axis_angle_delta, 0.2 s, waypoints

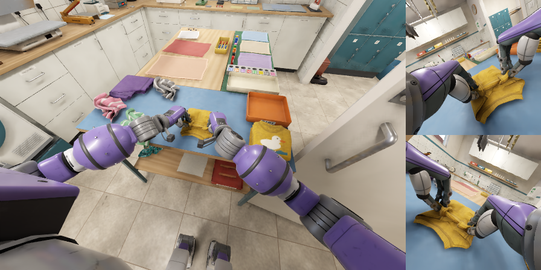R 508 67 42, 38 26 -89, 89 17 43, 3, tips 15 35 125, 22 50 126, 3 55 126, -13 53 122. L 509 173 42, 38 -26 -89, -89 16 -43, 4, tips 15 -37 124, 21 -56 126, 4 -57 126, -13 -52 121. Base. Camera 120 16 502, 58 13 -80, 21 -98 0

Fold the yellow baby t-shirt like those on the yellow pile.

right position: -0.4 0.1 0.2; rotation: -0.27 0.95 0.18 7.3; gripper: 2.4; thumb: 0.0 -0.9 -0.1; index: -0.1 1.7 0.0; middle: 0.1 1.3 -0.1; ring: 0.0 1.5 0.2
left position: -0.6 -0.1 0.2; rotation: 0.27 0.95 -0.17 7.0; gripper: 2.7; thumb: 0.0 1.2 0.0; index: 0.0 -1.3 0.0; middle: 0.0 -1.0 0.0; ring: 0.0 -1.2 0.0
base: 0.0 0.0 0.0
